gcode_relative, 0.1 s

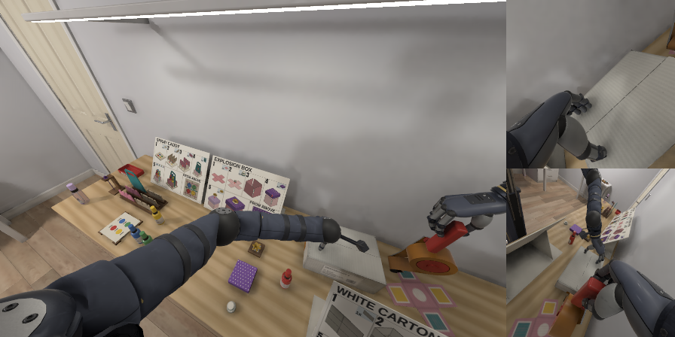R 517 -428 1137, -14 -7 -99, 9 99 -9, 16, tips 13 30 124, 19 61 125, 4 61 126, -12 50 120, -27 55 109. L 554 -158 919, 1 0 -100, -96 26 -1, 78, tips 15 0 124, 21 -94 125, 4 -92 125, -12 -95 122, -27 -96 107. Base. Camera 131 23 1570, 75 21 -63, 27 -96 0

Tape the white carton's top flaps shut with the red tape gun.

T1 G91 G1 X0.0 Y-0.5 Z-0.3 A0.0 B0.0 C0.0 S1.1
T2 G91 G1 X0.0 Y0.0 Z-0.5 A0.0 B0.0 C0.0 S80.9
